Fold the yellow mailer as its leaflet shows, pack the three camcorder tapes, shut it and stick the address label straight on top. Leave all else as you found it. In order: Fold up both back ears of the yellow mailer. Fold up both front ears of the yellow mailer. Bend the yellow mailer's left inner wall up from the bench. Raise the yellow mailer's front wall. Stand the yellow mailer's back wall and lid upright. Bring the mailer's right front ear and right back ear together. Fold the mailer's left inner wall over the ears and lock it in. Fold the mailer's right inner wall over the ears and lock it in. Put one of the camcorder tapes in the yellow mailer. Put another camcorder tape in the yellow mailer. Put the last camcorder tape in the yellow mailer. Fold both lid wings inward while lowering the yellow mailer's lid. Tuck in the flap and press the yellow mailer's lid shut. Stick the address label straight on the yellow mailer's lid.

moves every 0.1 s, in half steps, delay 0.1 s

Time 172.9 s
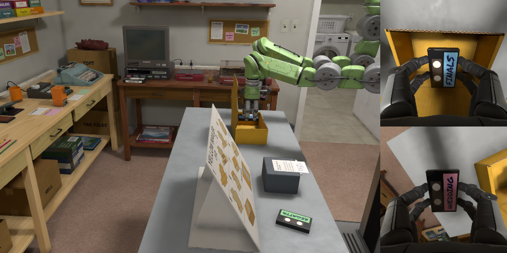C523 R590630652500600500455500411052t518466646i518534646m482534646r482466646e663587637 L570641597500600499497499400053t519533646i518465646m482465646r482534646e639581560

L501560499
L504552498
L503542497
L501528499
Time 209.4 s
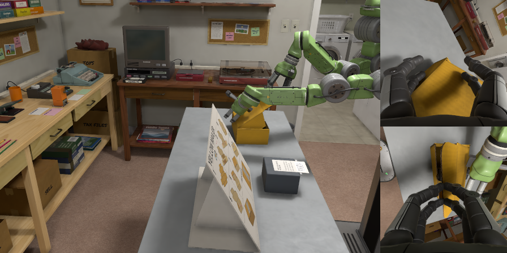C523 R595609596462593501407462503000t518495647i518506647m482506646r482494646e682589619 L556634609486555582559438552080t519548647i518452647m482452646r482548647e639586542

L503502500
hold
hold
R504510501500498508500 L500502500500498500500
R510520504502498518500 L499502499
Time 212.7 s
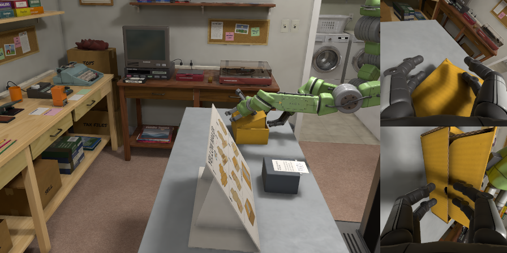C523 R593642597423564501436423500034t518477647i518526646m482526647r482477647e710613629 L557635609468546583575459552080t519548647i518452647m482452647r482548646e652597540

Ri500501502 L503508500497502503500
Ri500501501m500501501
Ri500501501m500501501
Rm500501501
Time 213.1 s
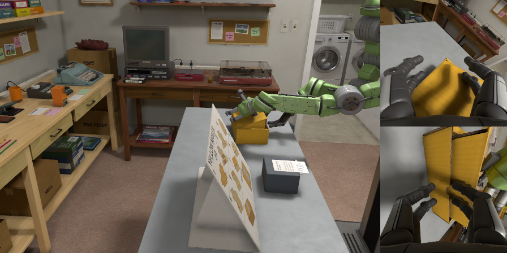C523 R593642597423564501436423500031t518477647i518524647m482525647r482477647e710613629 L558635609468546583576460552080t519548647i518452647m482452647r482548647e652597540

R501494501t500498500i500504500m500504500r500497500 L501506501497500503500
R507488504i500505500 L502504504498500511500
R513476506499500499500t500497500i500507500m500506500r500496500 L500504506497500516500
R510460504498500496500t500497500i500507500m500507501r500497500 L500506506498498511500
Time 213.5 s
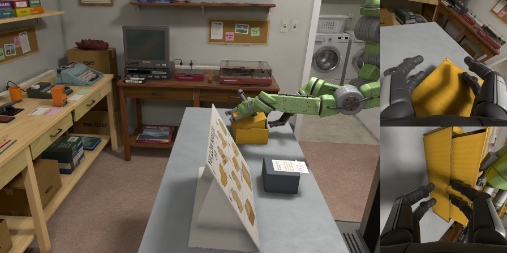C523 R594641597423564501436423500035t518475647i518526647m482526647r482475647e711612629 L557635609466545583577463552080t519548647i518452647m482452647r482548647e653598540

R501450501500500492500t500496500i500503499m500503500r500497500 L499500501499498504500
R486448501499500486500r500497500 L495488493499500499500r500495500
R473462500500500482500i500499500 L489470479498500493500
R460492499502500477500 L489446458500500492500r500500499
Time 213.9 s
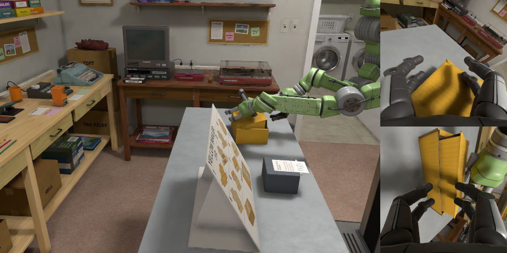C523 R593631598429570500430429501043t518471647i518530646m482530647r482471647e704609626 L556633609465545582577464552080t519548647i518452647m482452647r482544647e653597539

R459516498500500476500 L497434438500500492500t500496500i500503500m500504500r500496500
R482524500499500475500 L508438422500500492500t500491500i500509500m500509500r500492500
R507524501500500473500 L516450423500500492500t500489500i500512500m500512500r500488500
R517526499501500474500 L513470453t500489500i500512500m500512500r500488500
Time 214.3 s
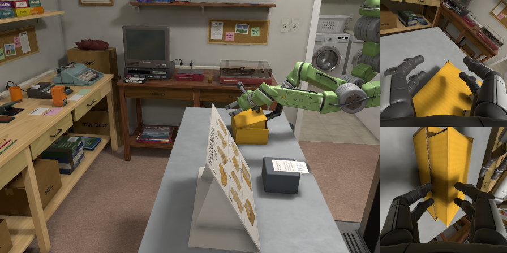C523 R587635598442582500418442501043t518471647i518530647m482531647r482471647e692606622 L556621595468547582574459553070t519542647i518457647m482457647r482539647e654593534

R516530501500500476500m500498500 Lt500488500i500512500m500512500r500488500
R509530502499500480500i500497499 Lt500488500i500512500m500512500r500489500
R506526503499500486500i500496499m500496499 Lt500489500i500511500m500511500r500495500
R504520501i500496499 Lt500495500i500506500m500505500r500496500
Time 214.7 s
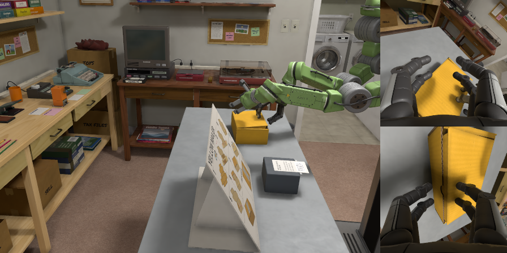C523 R589641598457590500410457501044t518471647i518531647m482532647r482471647e688604621 L557619591468548582574458553038t519526647i518473647m482473647r482525647e653592533

R503512500i500496499m500496499
Rm500496499 Lt500494499i500509498m500509498r500490498
Lt500499500i500502500m500502500r500499500
hold
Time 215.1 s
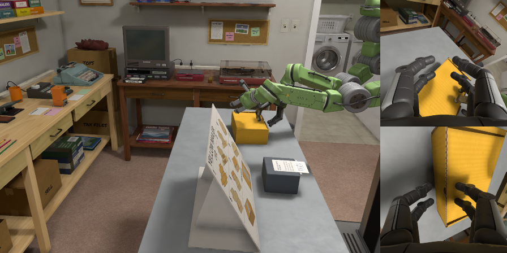C523 R590642598457590500410457501044t518471647i518531646m482531646r482471647e688604621 L557619591468548582574458553026t519521646i518479646m482479646r482519646e654592533

Ri500495500m500495500
R503500500 L502498491499500504500
R503484500m500495500 L507498466495500514500
R503462500 L511500434490500526500
